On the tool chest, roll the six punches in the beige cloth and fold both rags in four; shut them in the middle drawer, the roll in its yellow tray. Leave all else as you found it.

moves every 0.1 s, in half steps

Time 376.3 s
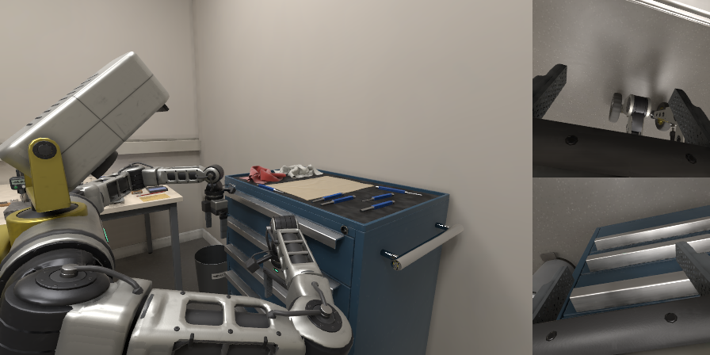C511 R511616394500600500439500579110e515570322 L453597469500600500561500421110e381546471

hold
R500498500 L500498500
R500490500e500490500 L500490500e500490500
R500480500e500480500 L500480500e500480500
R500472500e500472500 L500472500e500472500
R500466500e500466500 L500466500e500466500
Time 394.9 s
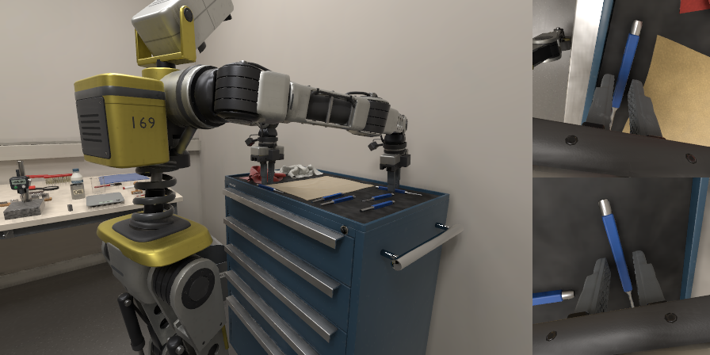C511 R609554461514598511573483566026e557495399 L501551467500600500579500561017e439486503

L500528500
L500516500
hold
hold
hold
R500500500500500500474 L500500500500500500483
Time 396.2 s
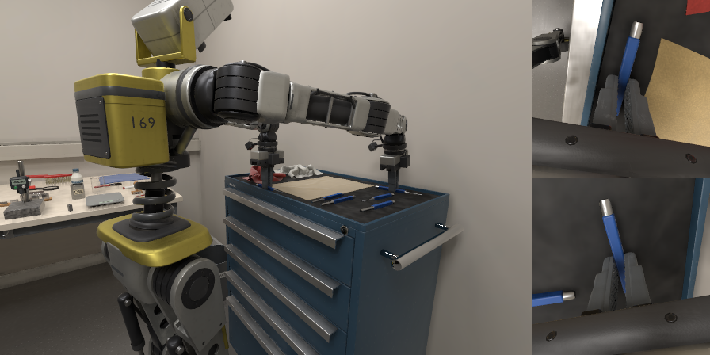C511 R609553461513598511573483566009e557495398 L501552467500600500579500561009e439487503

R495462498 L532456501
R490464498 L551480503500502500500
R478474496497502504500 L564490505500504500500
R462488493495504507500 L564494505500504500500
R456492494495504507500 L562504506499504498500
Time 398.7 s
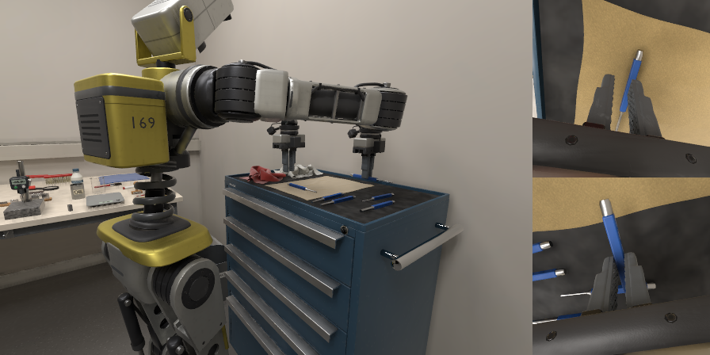C511 R583543457500600500580500559009e560492389 L518540476501600501582499557016e448482496

L419462540
L419464540
L416472542
L412482539
L411486537
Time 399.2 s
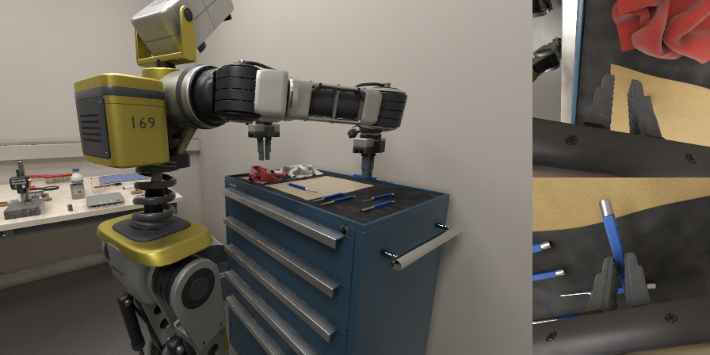C511 R583543457500600500580500559009e560492389 L495531487501600501582499557016e426478509

L411486537e409486525
L412484539e406490520
L417486536e416496512
L449492522
hold
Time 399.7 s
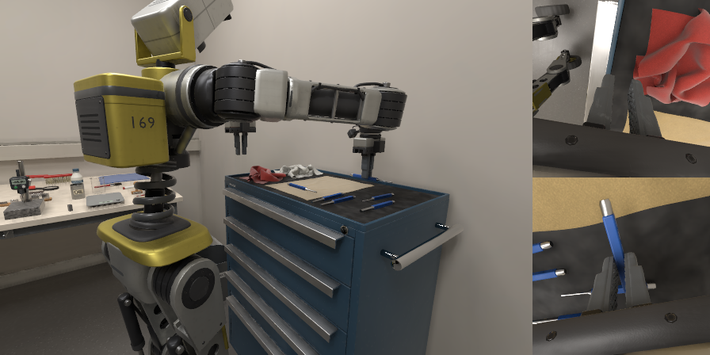C511 R583542457500600500580500559009e560491389 L474528496501600500582499557016e404476514

L500500500
hold
R493500504
R462502518
R430506534
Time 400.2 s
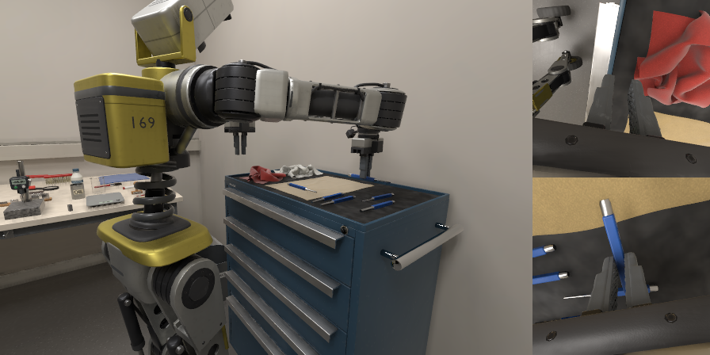C511 R580543459500600500580500559009e560492389 L474528496500600500582500557016e404476514

R416508542500502500500
R413510541
R413508541500502500500
R411508542500504500500
R412508544
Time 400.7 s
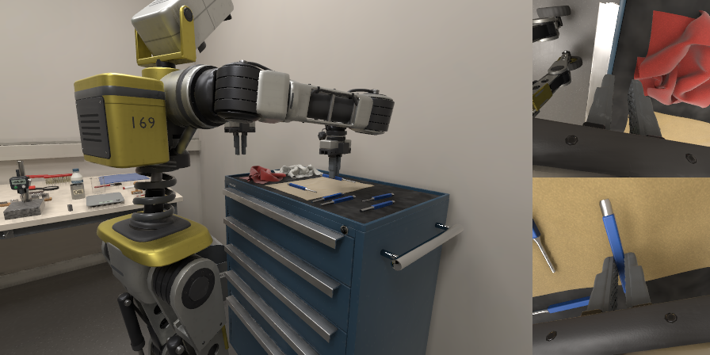C511 R557545470500600500582500558009e557494398 L474528496500600500582500557016e404476514

R415510540
R426516532
R441524522
R465530511
R488528504
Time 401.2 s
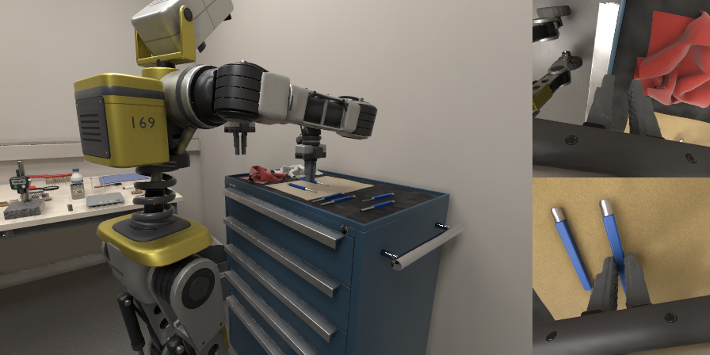C511 R539551477500600500582500557009e553497407 L474528496500600500582500557016e404476514

R500520500
R500512500
hold
hold
hold
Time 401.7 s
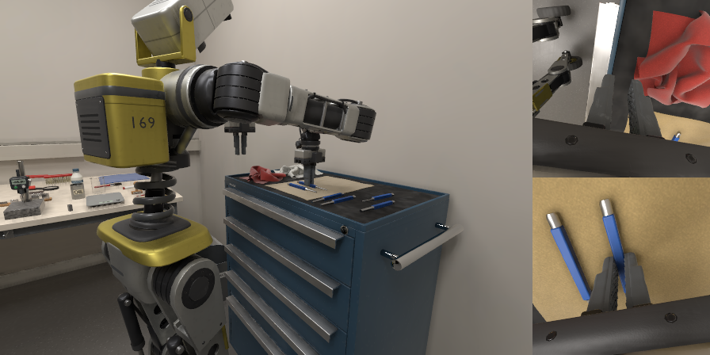C511 R539554478500600500582500557009e553499407 L474528496500600500582500557016e404476514

R502498499500502500510
R502500499500502500506
R500500500
hold
R500480500
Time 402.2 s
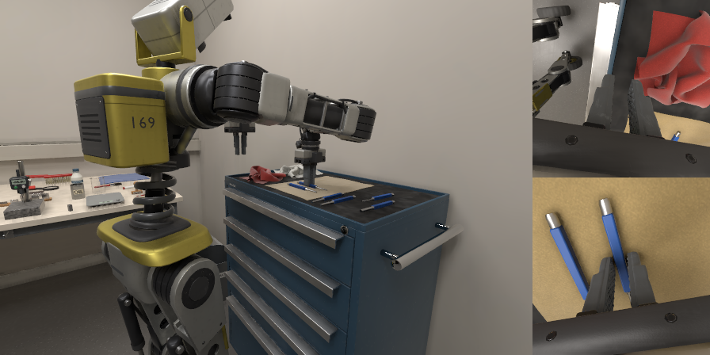C511 R539553477500600500583500556015e553499407 L474528496500600500582500557016e404476514

R500442500
R500434500
R500466500
R500494500
hold
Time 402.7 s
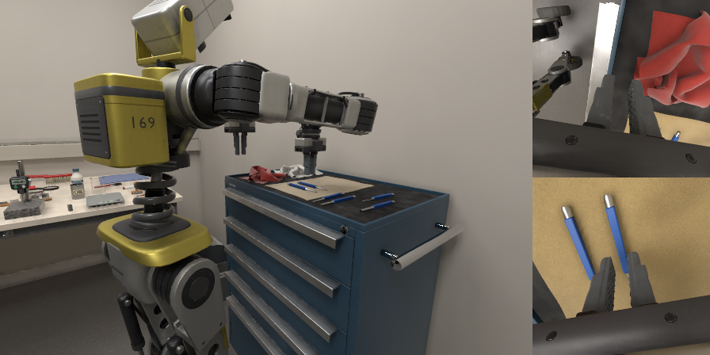C511 R539544478500600500583500556015e553494407 L474528496500600500582500557016e404476514

hold
R512500480500514500509
R525502462500528500500
R532502454500534500500e521498450
R532502454500536500500e519496454
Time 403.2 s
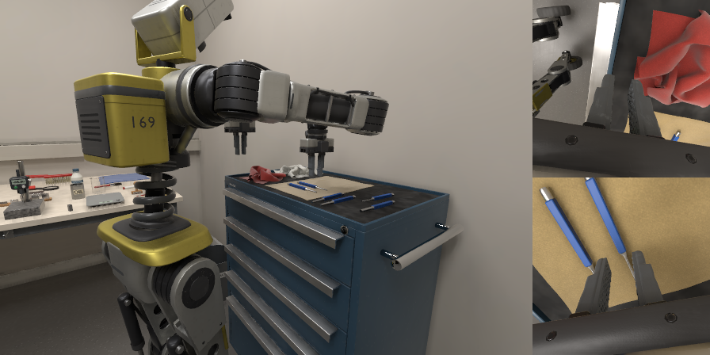C511 R544544470500600500592499539024e556494400 L474528496500600500582500557016e404476514

R530500455498536501500e517496455
R530502455498534501500
R530500455500534500500
R530500455500536500500
R530502455500536500500
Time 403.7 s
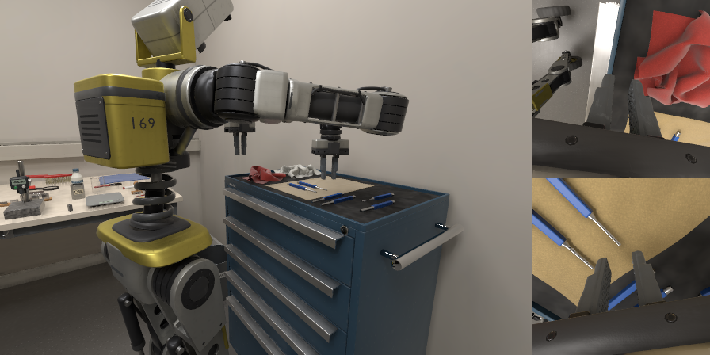C511 R553544457500600500600500506024e560494387 L474528496500600500582500557016e404476514

R530502455500534500500
R530502455500534500500
R530500455500534500500
R530500455498536501500
R530502455498536501500
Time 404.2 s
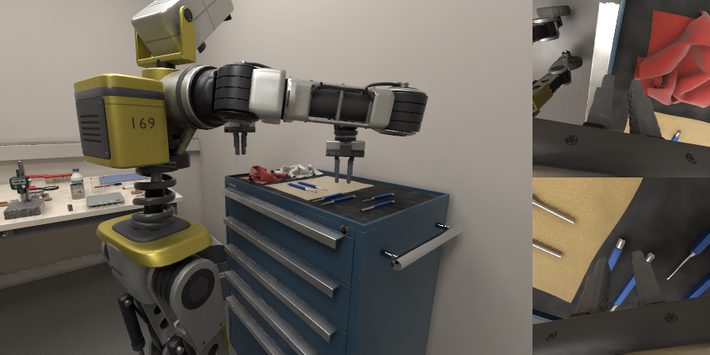C511 R561544445500600500596500473024e562494374 L474528496500600500582500557016e404476514

R530502455500534500500
R530502455500534500500
R530502455500534500500
R530500455500534500500
R530500455500536500500
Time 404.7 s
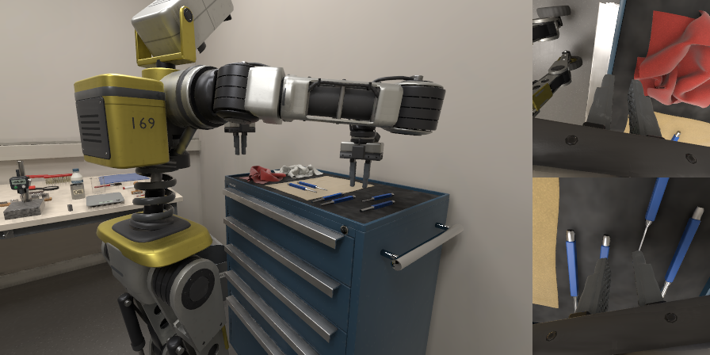C511 R569545433500600500583500444024e561493362 L474528496500600500582500557016e404476514

R530502455500536500500
R531502456500534500500
R531500456500534500500
R530500455498534501500
R527502457498532501500
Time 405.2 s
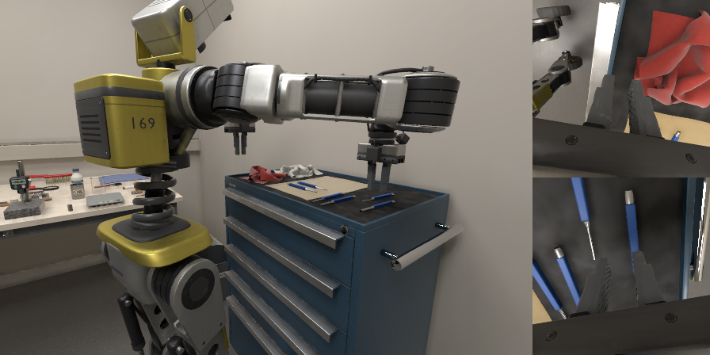C511 R578545420500600500560500420024e559492352 L474528496500600500582500557016e404476514

R517502473500520500500
hold
hold
hold
R500524500
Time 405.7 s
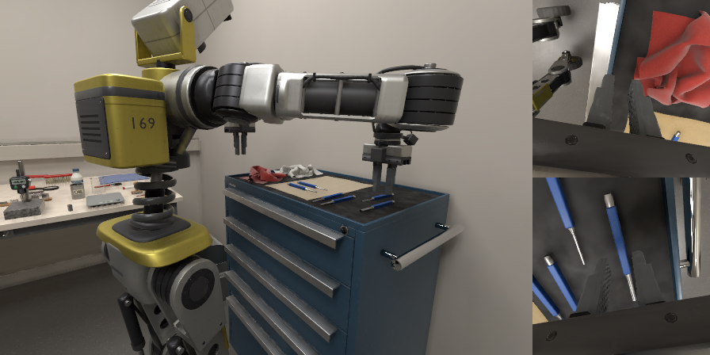C511 R579545418500600501555501417024e558491349 L474528496500600500582500557016e404476514

R500548500
R500548500
R500532500
R500514500
R500504500
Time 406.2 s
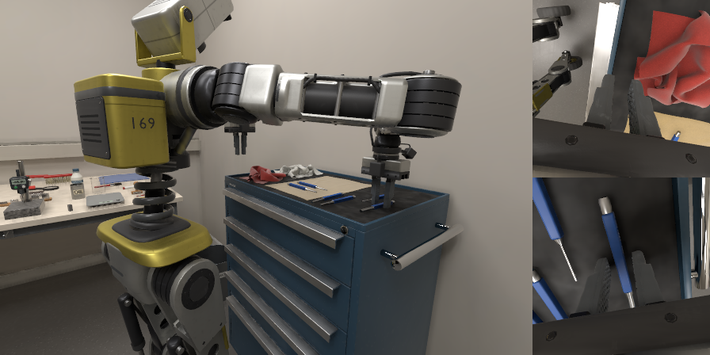C511 R579554418500600500555500417024e558493349 L474528496500600500582500557016e404476514

hold
hold
R500500500500500500476
hold
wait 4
R500466500
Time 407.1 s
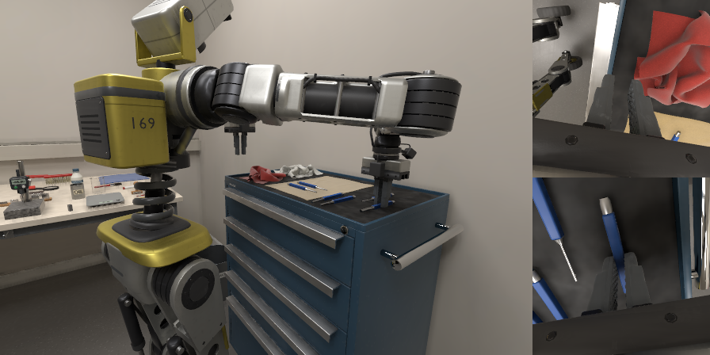C511 R579554418500600500555500417010e558493349 L474528496500600500582500557016e404476514

R497436504500498500500
R485448519500486500500e506486515
R472482533500472500500e509494529
R466498543500466500500
R466500543500464500500
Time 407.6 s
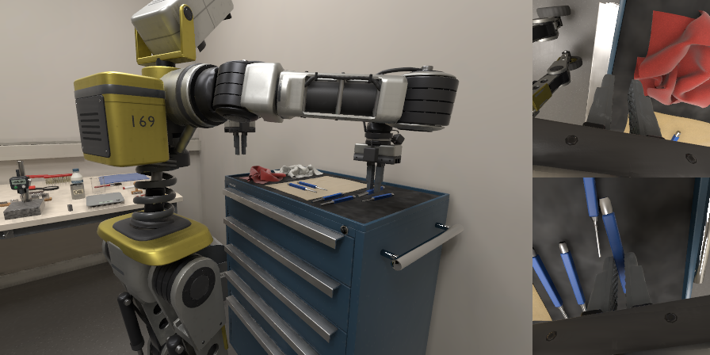C511 R574545424500600500569500427010e560492353 L474528496500600500582500557016e404476514

R466498543500464500500
R466498543500466500500
R464500544500466500500
R464500544500466500500
R465498541500466500500
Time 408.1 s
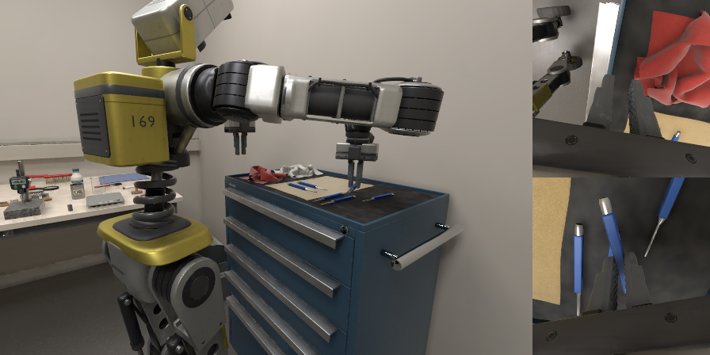C511 R565545436500600500589500454010e561494364 L474528496500600500582500557016e404476514

R465498541500464500500
R466498543500464500500
R467498544500466500500
R466498543502466499500
R463500542502466499500e498498544
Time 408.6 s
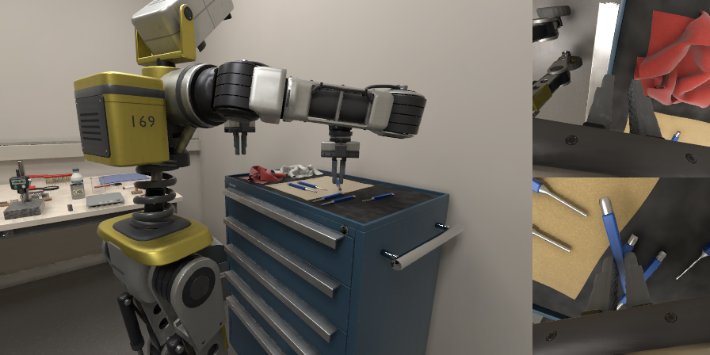C511 R555545448500600500599500485010e562495376 L474528496500600500582500557016e404476514

R464500544501466502500e496496549
R466498543501466502500
R466498543500464500500
R465498541500464500500
R466498543500466500500
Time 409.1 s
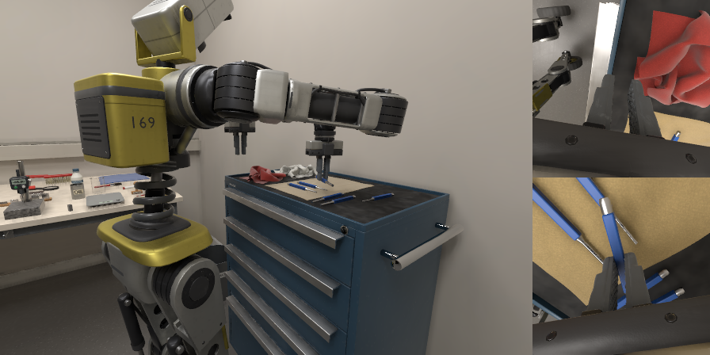C511 R546545459500600500598500518010e560495389 L474528496500600500582500557016e404476514

R466498543502466499500
R466498543502466499500
R466498543500466500500
R466500543500464500500
R467502540500468500500
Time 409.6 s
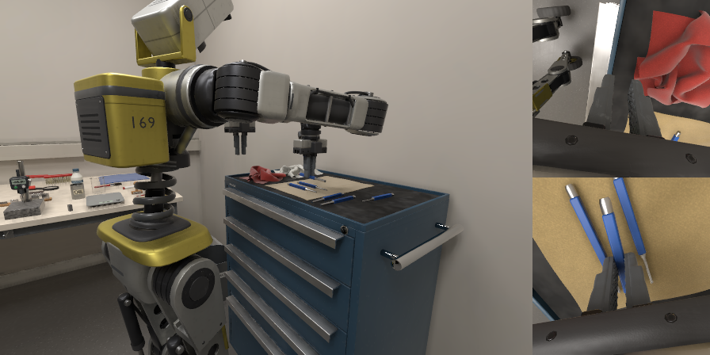C511 R537545471500600500587500549010e556495402 L474528496500600500582500557016e404476514

R479512525500480500500
R493522508
R500528500
R501528497
R500526500
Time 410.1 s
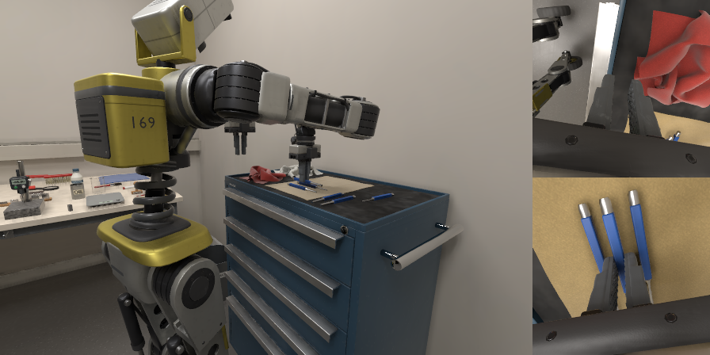C511 R534550474500600500582500557010e554497405 L474528496500600500582500557016e404476514

R500522500
R500514500
R500508500
hold
hold
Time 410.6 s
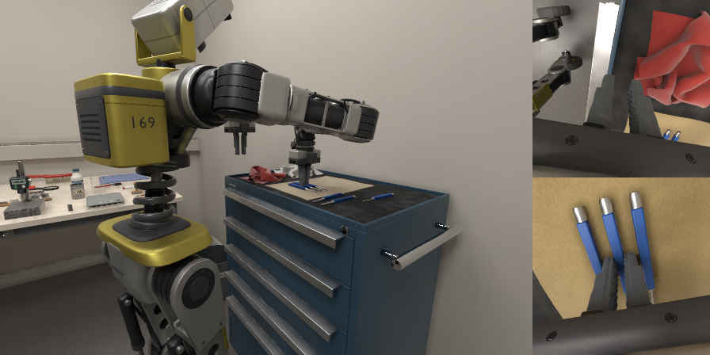C511 R534554474500600500582500557010e554499405 L474528496500600500582500557016e404476514

hold
R500500500500500500510
R500500500500500500506
hold
hold
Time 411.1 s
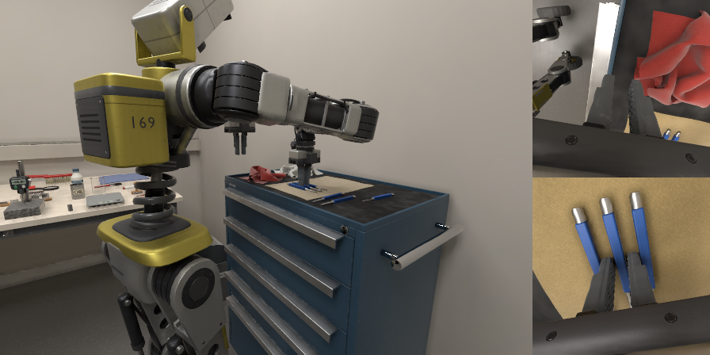C511 R534554474500600500582500557016e554499405 L474528496500600500582500557016e404476514

R500482500
R500450500
R502446499
R499472498
hold
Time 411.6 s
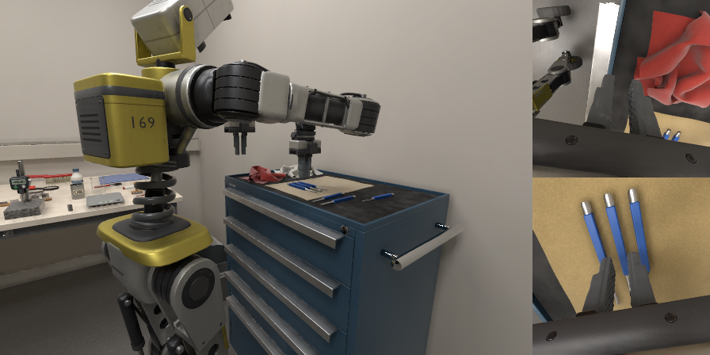C511 R534546474500600500582500557016e554495405 L474528496500600500582500557016e404476514

R500500500
hold
R509500495500508500506
R526500484500522500500
R539502475500532500500
R544502472500536500500
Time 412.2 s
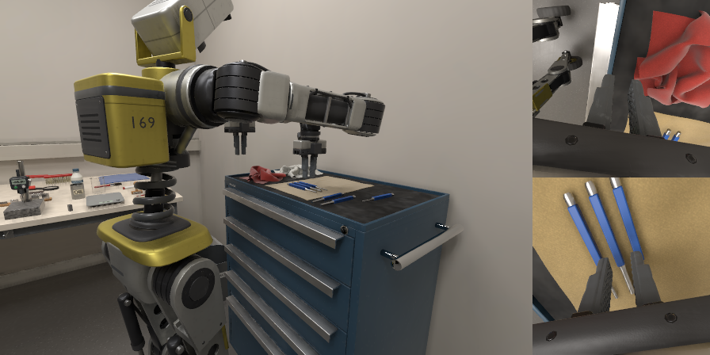C511 R539546471500600500589500545022e556495401 L474528496500600500582500557016e404476514

R542500473500536500500
R541500474500536500500
R541500474500536500500
R542500473500536500500
R542500473500536500500
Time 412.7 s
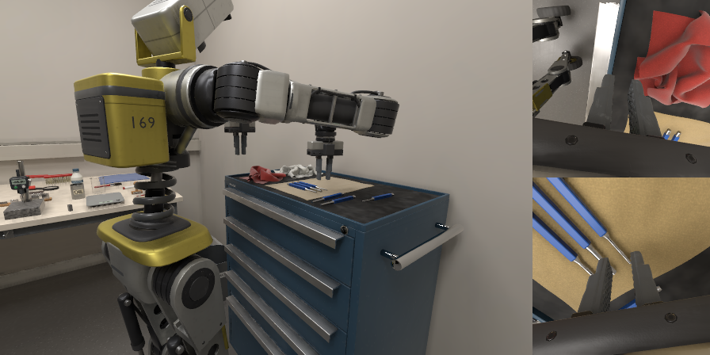C511 R550546464500600500599500512022e559495392 L474528496500600500582500557016e404476514

R541500474500536500500
R541500474500536500500
R542502473500536500500
R542502473500534500500
R542500473500534500500
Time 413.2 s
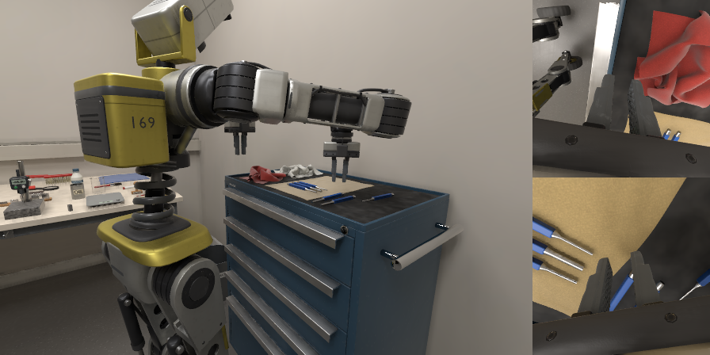C511 R562546456500600500598500478022e561495384 L474528496500600500582500557016e404476514

R540500472500536500500
R540500472500536500500
R542500473499536498500
R542500473497536499500
R541500474500536500500
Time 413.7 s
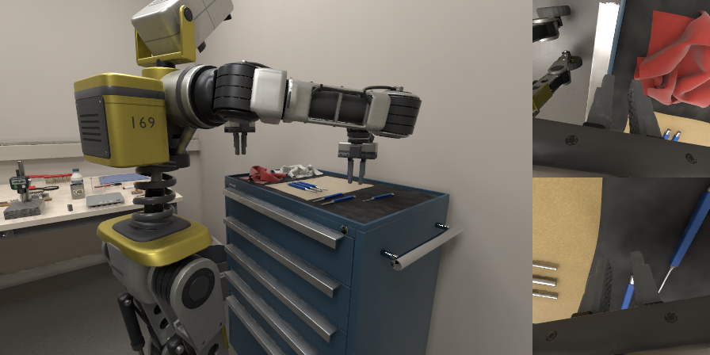C511 R573546449500600500585500447022e562495378 L474528496500600500582500557016e404476514

R542500473500536500500
R542500473500534500500
R542502473500534500500
R541502474500536500500
R541500474500536500500
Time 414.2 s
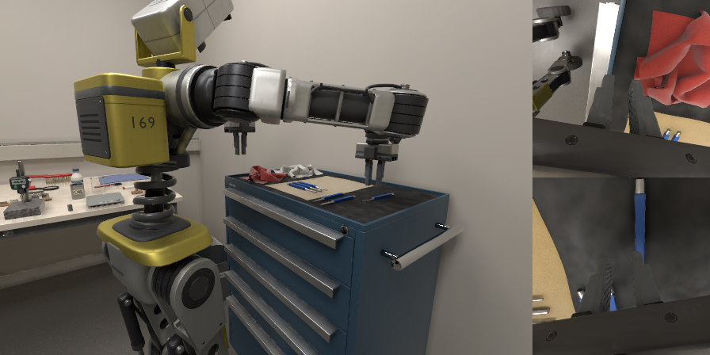C511 R584546442500600500562500422022e562494373 L474528496500600500582500557016e404476514

R532512479500528500500
R515532490
R504542498
R501536502
R500522500
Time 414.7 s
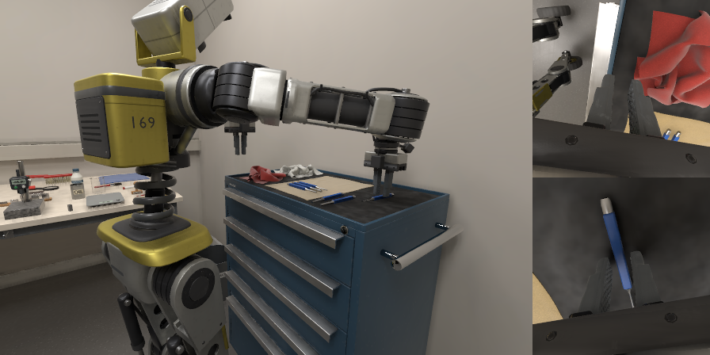C511 R588553439499600500552500415022e562497372 L474528496500600500582500557016e404476514

R498508501
hold
hold
R500500500
R500500500500500500478
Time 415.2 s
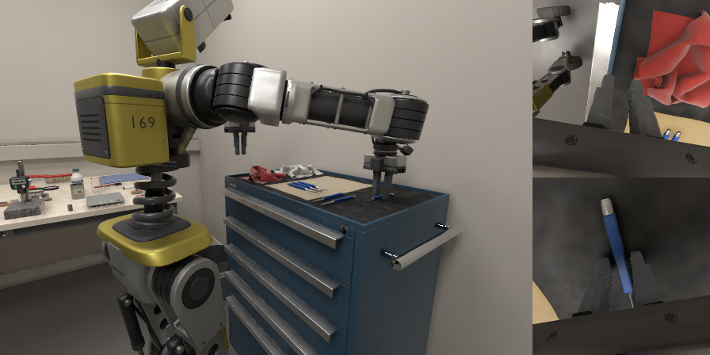C511 R588554439500600500552500415021e561497372 L474528496500600500582500557016e404476514

hold
hold
R500500500
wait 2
R500466500e503482501
R498436501500498500500e504470498
R484448513500486500500
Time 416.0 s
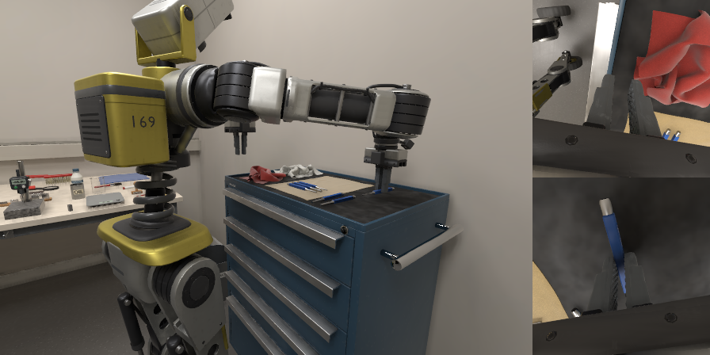C511 R588548439500600500553500415009e562494372 L474528496500600500582500557016e404476514

R469482523500472500500
R464498530500464500500
R463500528500464500500
R461500529500464500500
R461498529500464500500
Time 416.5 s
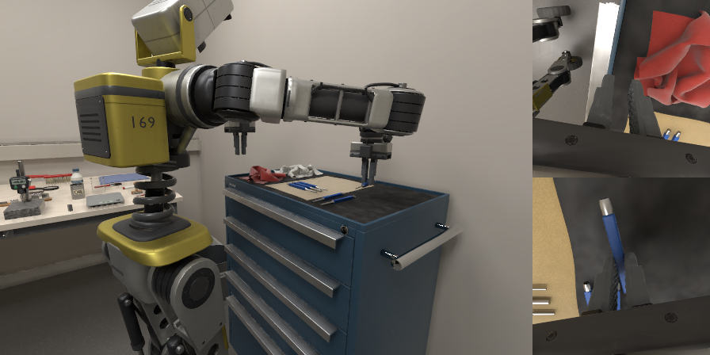C511 R579545447500600500576500435009e562494376 L474528496500600500582500557016e404476514

R461498529500464500500
R461498529500464500500
R463500528500464500500
R463500528500466500500
R463498528500466500500
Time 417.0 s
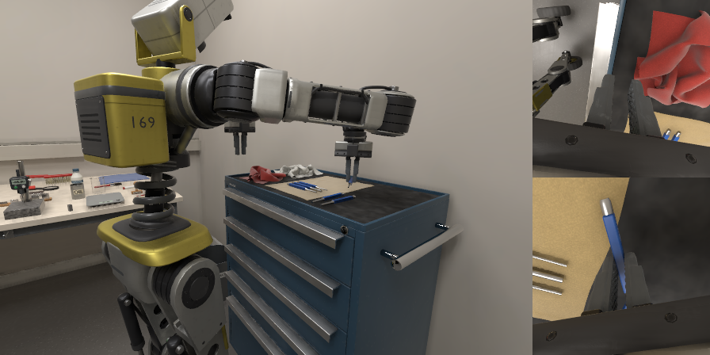C511 R569545454500600500593500464009e561494383 L474528496500600500582500557016e404476514

R462498531500464500500
R462498531500464500500
R461498529501464502500
R463498528501464502500
R463498528500464500500
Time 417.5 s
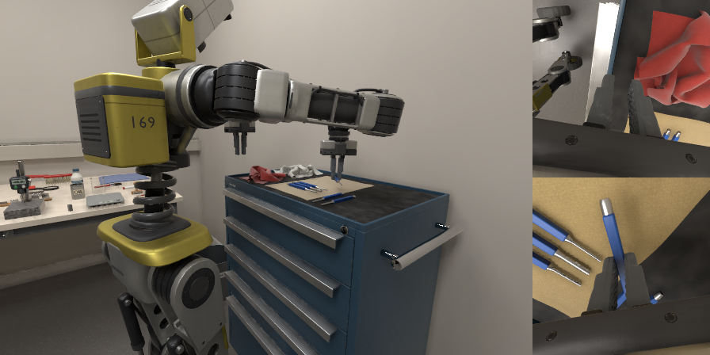C511 R558545462500600500600500497009e560495391 L474528496500600500582500557016e404476514

R463498528500466500500
R461500529500466500500
R461500529500464500500
R463500528502464499500
R463498528502464499500
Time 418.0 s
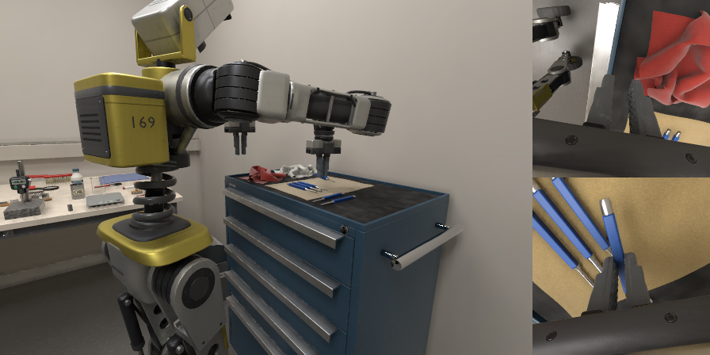C511 R548545470500600500595500530009e557495399 L474528496500600500582500557016e404476514

R462498531500464500500
R462498531500466500500
R465502527500468500500
R479514516501480502500
R494526505
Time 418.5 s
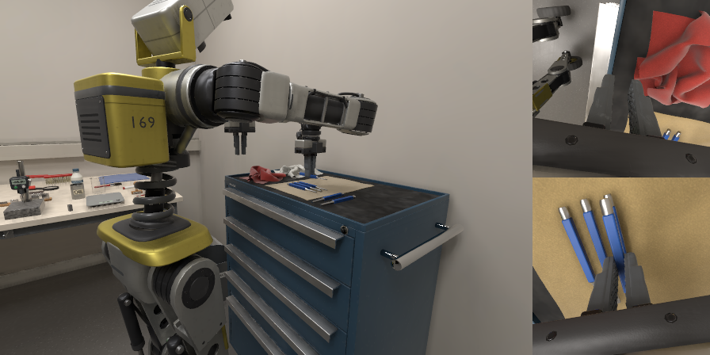C511 R539546477500600500583500556009e553495407 L474528496500600500582500557016e404476514

R500530500500500500500
R500524500
R500514500
R500508500
hold
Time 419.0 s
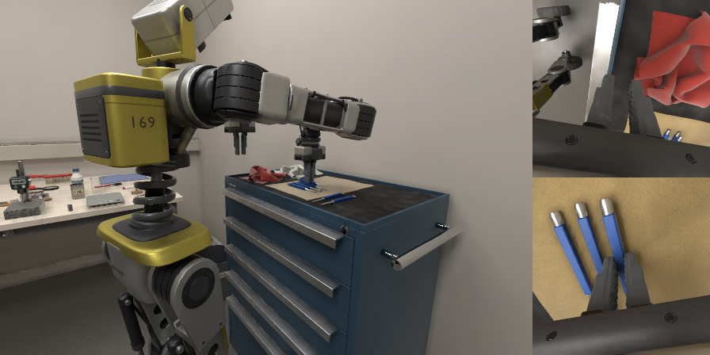C511 R539551478500600500583500556009e553497407 L474528496500600500582500557016e404476514

hold
hold
R500500500500498500510
R500500500500498500506
R500500500500500500500
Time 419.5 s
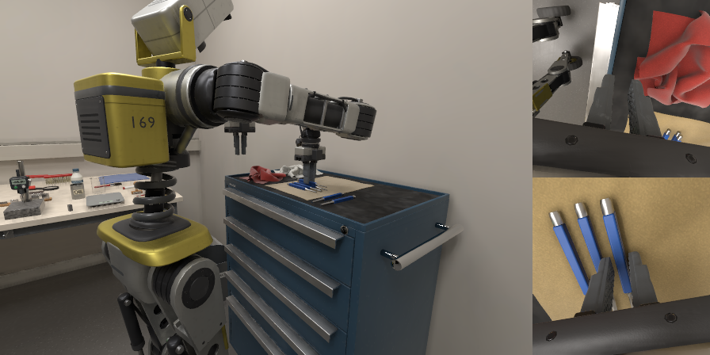C511 R539551478500600500582500557015e553498407 L474528496500600500582500557016e404476514

hold
R500488500
R499466498
R499460498
R500478500
